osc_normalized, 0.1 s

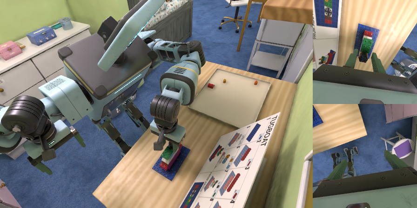R 301 -379 224, 0 0 -100, 0 -100 0, 110. L 499 -103 131, -1 1 -100, -99 -14 0, 41. Base. Camera 743 -357 718, -52 47 -71, 75 66 -11

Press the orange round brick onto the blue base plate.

[0.000, 0.000, 0.000, 0.000, 0.000, 0.000, -1.00, 0.017, 0.142, 0.023, 0.000, -0.001, 0.128, 0.40, 0.000, 0.000, 0.000]
